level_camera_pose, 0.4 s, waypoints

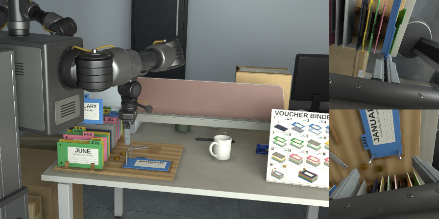R -127 600 1746, 1 100 8, -9 8 -99, 110. L -356 446 1748, 8 99 -6, -11 -5 -99, 3. Base. Camera 1489, 1 27 96, 100 -3 0
R468650686501600508491508401110 L411612687508599494489495401003 B500500500

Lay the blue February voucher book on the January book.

R465635683498590544516544411110 L415617703525588460505458410000
